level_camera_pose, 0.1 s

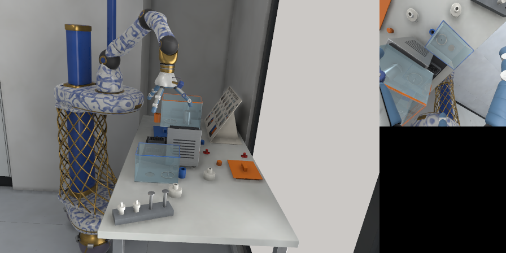R -77 329 1190, -1 100 0, -98 -1 -21, 142, tips 0 -109 127, 94 54 130, -96 55 129. Base. Camera 1349, 3 32 95, 100 -9 0
R481582547499600500402499479142t500500500i500500500m500500500 B500500500

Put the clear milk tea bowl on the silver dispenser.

R481596542499600500401499487142i501501499m501499500
